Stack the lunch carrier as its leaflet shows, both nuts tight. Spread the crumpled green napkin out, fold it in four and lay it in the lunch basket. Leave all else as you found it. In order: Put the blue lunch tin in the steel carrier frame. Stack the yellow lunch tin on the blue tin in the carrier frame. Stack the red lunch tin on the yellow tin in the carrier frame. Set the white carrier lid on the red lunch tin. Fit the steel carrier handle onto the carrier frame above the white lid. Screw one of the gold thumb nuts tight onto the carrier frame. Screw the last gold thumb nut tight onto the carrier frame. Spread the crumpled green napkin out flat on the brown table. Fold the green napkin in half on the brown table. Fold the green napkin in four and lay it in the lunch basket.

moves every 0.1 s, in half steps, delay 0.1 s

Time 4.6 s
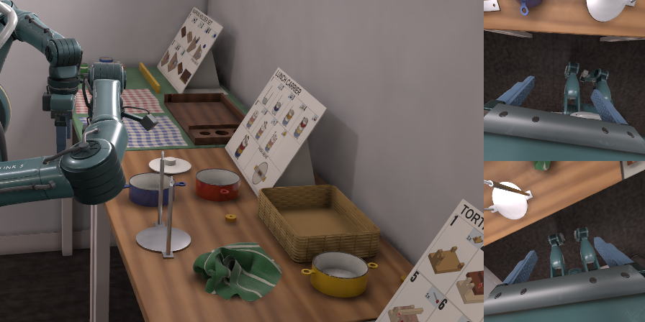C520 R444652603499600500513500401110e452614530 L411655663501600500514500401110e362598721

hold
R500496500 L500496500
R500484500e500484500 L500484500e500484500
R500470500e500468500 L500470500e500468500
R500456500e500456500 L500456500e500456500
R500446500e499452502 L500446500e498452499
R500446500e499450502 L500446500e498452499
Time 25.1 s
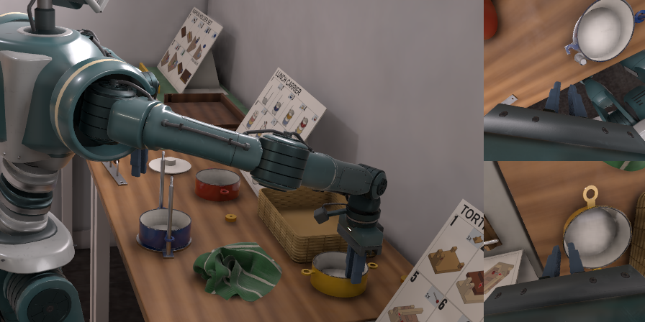C520 R572696601499600500469499595016e525613549 L453675678500600500459501409016e405615736

R499524502
R500508500501500498500
hold
R501500498498500499484
hold
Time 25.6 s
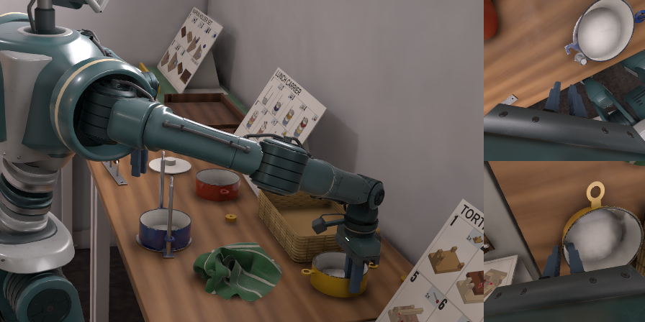C520 R572699601500600500469500595016e525614550 L452675678500600501459501409016e405615736

R500500500500500500500
hold
R500500500
hold
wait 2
R497470501500498500500 L486500517
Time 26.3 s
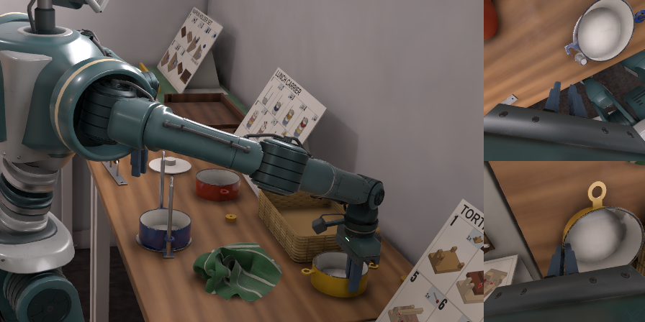C520 R572699601500600500469500595005e525614550 L452675678500600501459501409016e405615736

R492436504500494500500 L474500535
R480400515501480498500 L470500540
R466384523500466500500e496448473 L475500534
R459376525502460501500 L485500519
R455374528501458503500
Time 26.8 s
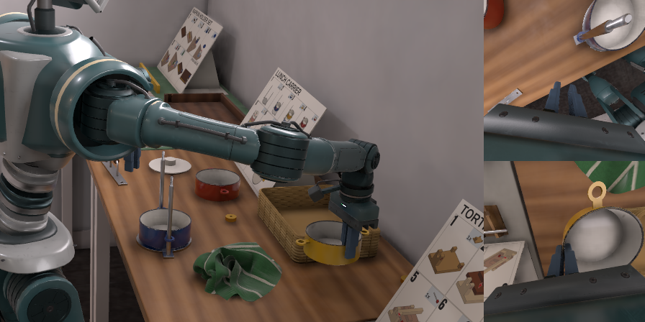C520 R566675605501600500450500587005e524604544 L447675686500600500459501409016e393613738

R452374528500456500500
R447376532500454500500
R433392542499454502500
R416412554499452502500
R398444566499450502500e507474529
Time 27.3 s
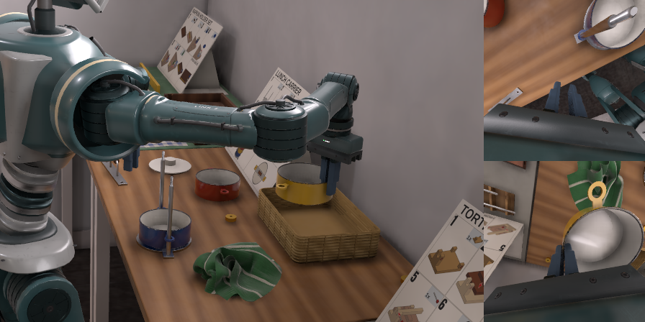C520 R550647614501600500419501559005e524595544 L447675686500600501459501409016e393613738

R391472569502454501500e509478537
R384490572502456501500e511484548
R386496573502458501500e512486561
R384500576501456503500
R382500575501456503500
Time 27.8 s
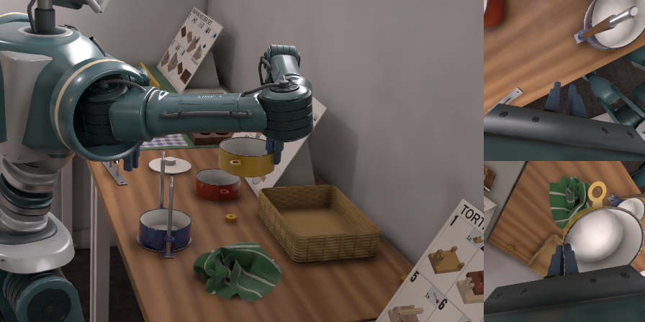C520 R521643633501600500403501522005e527590558 L447675686500600501459501409016e394613738

R384506572499458502500
R384512572500458500500
R390518571502458501500
R399520565502462501500e488500598
R422518549501470503500e485502579
